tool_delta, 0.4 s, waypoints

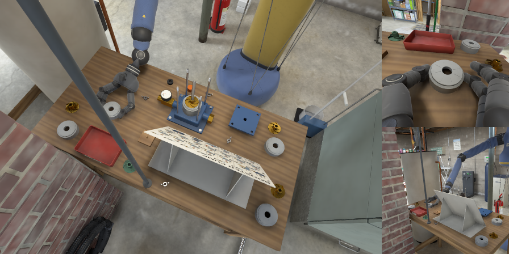R -296 874 477, -45 41 -79, -88 -8 46, 80, tips 0 -45 177, 15 67 178, -15 49 178. Base. Camera 900, 5 91 42, 100 -6 0

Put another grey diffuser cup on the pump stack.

R608439410502500499485t500519497i500500500m500474496 B500500500
